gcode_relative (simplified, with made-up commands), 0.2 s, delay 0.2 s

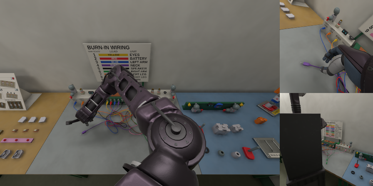R 548 -184 97, 4 23 -97, 77 -63 -12, 19, tips 13 23 104, 20 55 105, 6 55 106, -8 34 55, -18 33 50. Base. Head -60 46. Camera 92 -72 714, 35 -60 -72, -87 -50 0

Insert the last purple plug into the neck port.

G91 G1 X0.8 Y2.5 Z-2.0 A-0.4 B0.1 C0.2 S19.9
